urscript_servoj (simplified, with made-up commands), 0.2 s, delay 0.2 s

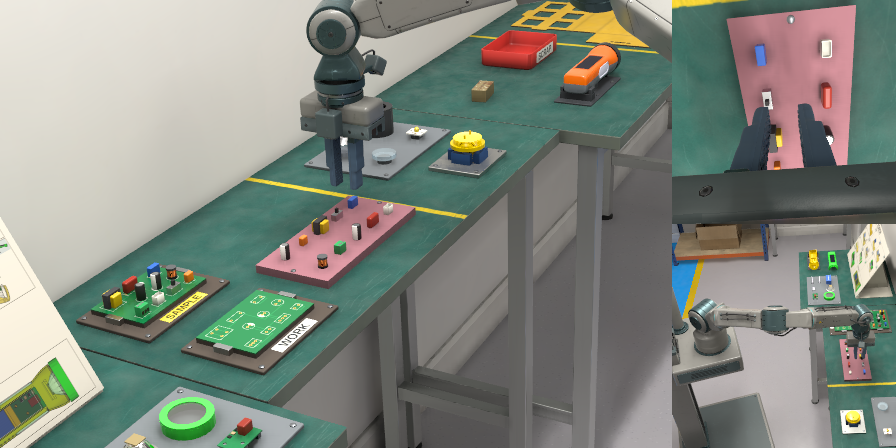R joints -128 -69 -119 68 -59 73 -68, 653 -262 78, 1 -1 -100, -96 27 -1, 22. Torso joints 512. Camera 228 1155 700, 27 -86 -42, -96 -27 -7
servoj([-2.2364, -1.2048, -2.0729, 1.1871, -1.0340, 1.2796, -1.1857])
rq_move(204)
set_torso([0.512])

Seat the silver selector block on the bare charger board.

servoj([-2.2917, -1.2890, -2.0986, 1.0901, -1.0649, 1.2620, -1.2169])
